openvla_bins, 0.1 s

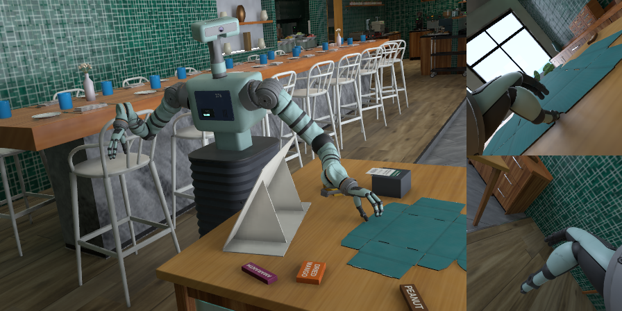R -491 -5 1962, 7 98 18, -32 19 -93, 81, tips 13 -10 103, 18 89 104, 3 90 105. L 450 195 1479, 33 91 -26, -48 40 78, 36, tips 13 -15 105, 18 -63 105, 4 -63 105. Base. Camera 642, -10 -96 -26

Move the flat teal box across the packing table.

128 128 128 128 128 128 255 128 128 128 128 128 128 128 128 128 134 128 127 128 130 129 118 128 128 128 128 128 128 128 128 128 128 128 128
